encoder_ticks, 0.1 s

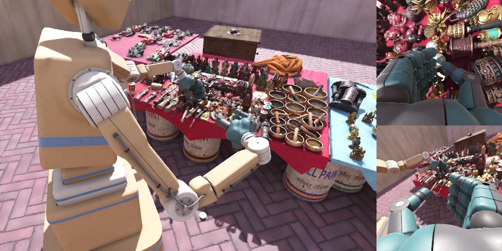R joints 33 24 88 102 -75 39, 613 -68 649, 16 98 -14, 92 -19 -35, 49, tips 0 -39 180, 43 36 183, 14 36 183, -14 36 183, -43 36 183. L joints 41 45 54 68 -63 8, 734 472 463, 51 -31 -81, -80 -52 -30, 13, tips 0 21 181, 43 -18 183, 14 -18 183, -14 -18 183, -43 -18 183. Torso joints 183. Camera 80 -767 1207, 35 74 -57, 91 -41 4
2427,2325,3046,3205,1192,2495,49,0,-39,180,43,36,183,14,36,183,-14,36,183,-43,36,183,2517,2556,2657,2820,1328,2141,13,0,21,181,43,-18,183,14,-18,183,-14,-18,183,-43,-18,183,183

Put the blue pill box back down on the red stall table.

2428,2325,3046,3205,1192,2494,50,0,-40,180,43,36,183,14,36,183,-14,36,183,-43,36,183,2519,2551,2646,2818,1333,2134,0,0,16,179,43,-16,183,14,-16,183,-14,-16,183,-43,-15,182,183
